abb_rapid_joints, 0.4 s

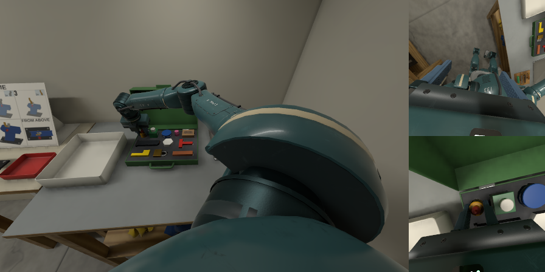R joints 82 39 -98 53 -104 71 -103, 621 -414 51, 16 -25 -96, -85 -52 -1, 29. L joints 166 28 -119 80 -29 115 -131, 310 169 563, 0 0 -100, 0 -100 0, 110. Torso joints 432. Base. Head -60 41. Camera 71 -73 519, 38 -66 -65, -87 -50 0
T_ROB_R: MoveAbsJ [82.1,39.5,-97.6,52.9,-104.4,71.3,-103.3], vmax, fine, tool0;
T_ROB_R: g_MoveTo 28.7;
T_ROB_L: MoveAbsJ [166.1,28.4,-119.3,80.4,-28.6,115.0,-131.5], vmax, fine, tool0;
T_ROB_L: g_MoveTo 110.0;
Set_torso [432.4];
Set_base [0.0,0.0,0.0];
Set_head [-60.2,40.7];

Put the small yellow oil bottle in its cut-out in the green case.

T_ROB_R: MoveAbsJ [81.9,39.4,-97.7,52.8,-104.4,71.0,-103.2], vmax, fine, tool0;
T_ROB_R: g_MoveTo 24.3;
Set_base [-0.1,0.0,0.0];
